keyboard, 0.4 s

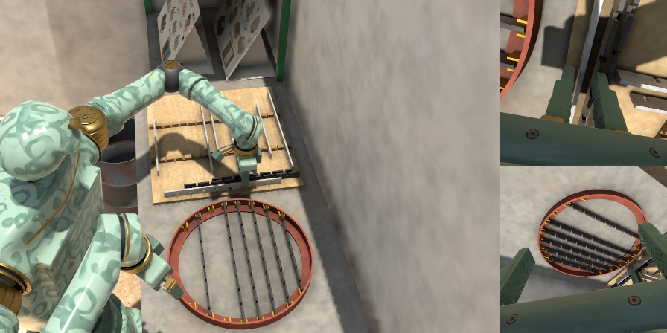R -158 864 501, 14 96 24, -80 -3 60, 110. L 19 1125 987, 0 100 0, -18 0 98, 20. Base. Camera 1176, 2 74 68, 100 -3 0

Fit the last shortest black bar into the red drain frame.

L> a6 f6 s2
